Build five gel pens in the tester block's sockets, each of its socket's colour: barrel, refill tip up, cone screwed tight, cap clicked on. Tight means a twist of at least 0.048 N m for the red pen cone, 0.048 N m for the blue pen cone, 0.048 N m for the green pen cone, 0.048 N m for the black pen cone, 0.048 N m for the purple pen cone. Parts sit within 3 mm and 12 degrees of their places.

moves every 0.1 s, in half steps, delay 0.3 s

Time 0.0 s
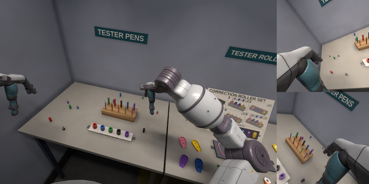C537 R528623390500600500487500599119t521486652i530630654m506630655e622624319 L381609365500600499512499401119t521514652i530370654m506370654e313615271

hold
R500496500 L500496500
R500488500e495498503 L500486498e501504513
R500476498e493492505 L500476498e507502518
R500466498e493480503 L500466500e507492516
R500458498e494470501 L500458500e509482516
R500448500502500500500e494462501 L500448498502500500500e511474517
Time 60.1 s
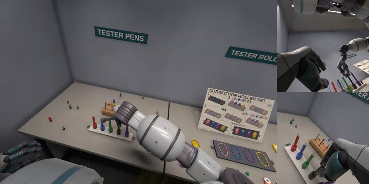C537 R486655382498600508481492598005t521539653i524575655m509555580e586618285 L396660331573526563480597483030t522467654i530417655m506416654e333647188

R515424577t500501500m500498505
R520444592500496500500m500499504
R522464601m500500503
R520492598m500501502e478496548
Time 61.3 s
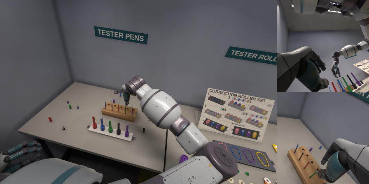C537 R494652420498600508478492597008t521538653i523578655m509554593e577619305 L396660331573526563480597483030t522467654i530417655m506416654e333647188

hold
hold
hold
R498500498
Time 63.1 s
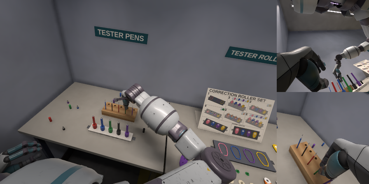C537 R494658419498600508478491597000t521544654i525567656m509554593e577621304 L396660331573526563480597483030t522467654i530417655m506416654e333647188

R491390484m500500496e508450520
R478388467e511450517
R465406444e508462510
R451430420e507474504
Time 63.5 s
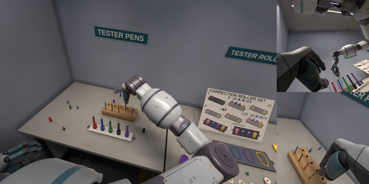C537 R493639418498600509478491597000t521543654i525564655m509554588e578613307 L396660331573526563480597483030t522467654i530417655m506416654e333647188

R442450406i500499500m500501499e506482501
R437468399e502490502
R443482409e499494504
R456498427e499500504
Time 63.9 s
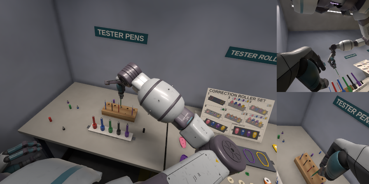C537 R483622401498600509478491597000t521543654i525564655m509554586e580607308 L396660331573526563480597483030t522467654i530417655m506416654e333647188

R471518453
R484536478
R493536492
hold
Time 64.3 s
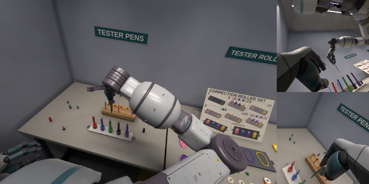C537 R474621385498600509478491597000t521544653i525566656m509555586e579607308 L396660331573526563480597483030t522467654i530417655m506416654e333647188

hold
R500500500
hold
R501502504
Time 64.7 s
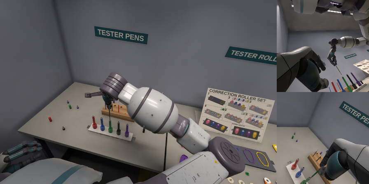C537 R473626385498600508478491597000t521544653i525566656m509555586e579609307 L396659331573526563480597483030t522467654i530417655m506416654e333647188

R500504508
R498508508
R497510504
R498512500
R500512500
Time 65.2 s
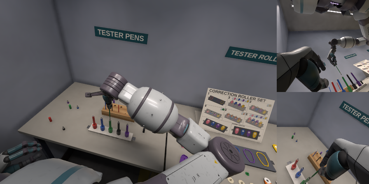C537 R473627386498600508478492597000t521544653i525566656m509555586e579610308 L396660331573526563480597483030t522467654i530417655m506416654e333647188

R500510500
hold
hold
hold
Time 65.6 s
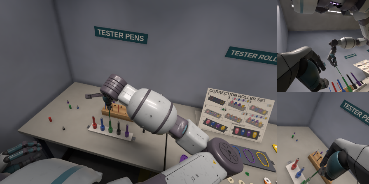C537 R473629386498600508478492597000t521544653i525566656m509555586e579611307 L396660331573526563480597483030t522467654i530417655m506416654e333647188

hold
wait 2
R501516496502500500500
R503534495504500503500
R503554495504500503500
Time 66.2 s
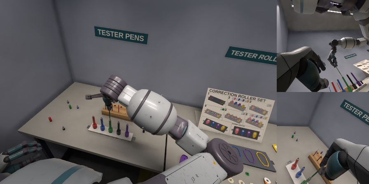C537 R473629386498600508478492597000t521544653i525566656m509555586e579611307 L396660331573526563480597483030t522467654i530417655m506416654e333647188

R503566496504500501500
R500572498e502528472
R500572500e501526476
R500556500e500522482
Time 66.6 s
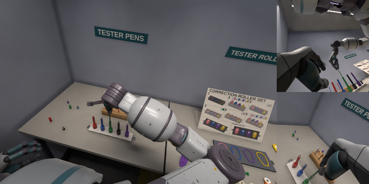C537 R473640385497599511478489597000t521544653i525566656m509555586e580617301 L396660331573526563480597483030t522467654i530417655m506416654e333647188

R498540500
R500516500
hold
hold
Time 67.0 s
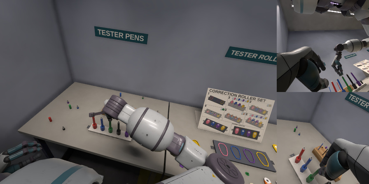C537 R473652385497599511478489597000t521544653i525566656m509555586e580622297 L396659331573526563480597483030t522467654i530417655m506416654e333647188

R500500500
Rt501504499i500498499
Rt500501500i500499500
R500500500500498500500t500499500i500501500
hold
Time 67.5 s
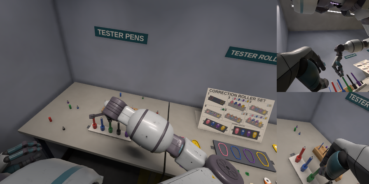C537 R473653385497599511478489597000t521544653i525567656m509555586e580622297 L396660331573526563480597483030t522467654i530417655m506416654e333647188

R500500500500502500500t500499500
R500500500500502500500t500499500i500501500
R500496500t500497500i499503500
R500474500t500494500i499507500m500500502
